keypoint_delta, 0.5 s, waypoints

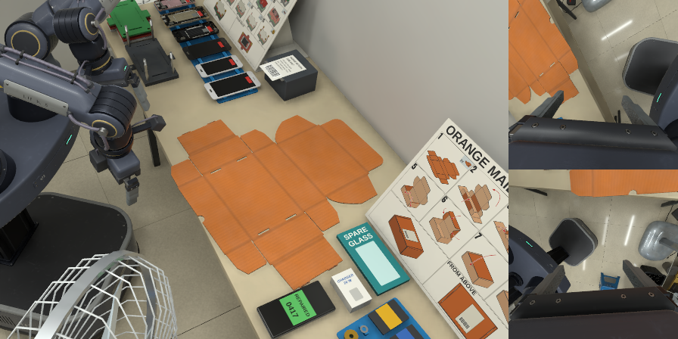R -260 802 660, -17 97 16, 60 23 -77, 110. L -286 805 876, 26 97 -2, -96 26 10, 110. Base. Camera 977, 2 76 65, 100 -3 0

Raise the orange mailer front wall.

R519513495478516440554492529 L500500500
